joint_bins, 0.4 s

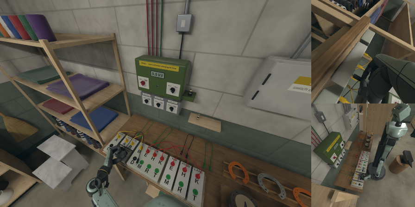R joints 11 -3 99 -79 -67 -3, 454 -318 93, -39 -90 -17, 92 -40 1, 0, tips 22 45 130, 25 65 132, 8 53 89, -13 48 80. Torso joints 646. Base. Head -62 38. Camera 70 -76 839, 37 -70 -62, -88 -47 0

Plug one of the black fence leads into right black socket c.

128 129 119 125 129 136 0 128 129 126 129 123 125 128 128 125 128 129 125 128 128 128 128 128 128
